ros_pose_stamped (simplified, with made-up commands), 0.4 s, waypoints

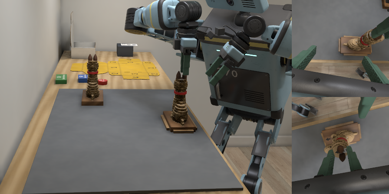R 484 -75 212, -1 1 -100, 76 64 0, 30. L 528 49 219, 29 -50 -82, -86 -50 0, 110. Base. Camera 1667 524 515, -80 -52 -30, -55 83 4
right_pose: {position: {x: 0.4836, y: -0.0745, z: 0.2121}, orientation: {x: -0.421, y: -0.907, z: -0.003, w: 0.005}}
right_gripper: {position: 0.0300}
left_pose: {position: {x: 0.5284, y: 0.0491, z: 0.2188}, orientation: {x: 0.828, y: -0.474, z: 0.259, w: 0.151}}
left_gripper: {position: 0.1100}
base: {forward: 0.0000, left: 0.0000, turn_left: 0.000}

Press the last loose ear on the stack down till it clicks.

right_pose: {position: {x: 0.5233, y: -0.1253, z: 0.2290}, orientation: {x: -0.519, y: -0.838, z: -0.091, w: 0.141}}
right_gripper: {position: 0.0707}
left_pose: {position: {x: 0.5284, y: 0.0490, z: 0.2188}, orientation: {x: 0.828, y: -0.474, z: 0.259, w: 0.151}}
base: {forward: 0.0001, left: 0.0001, turn_left: 0.000}
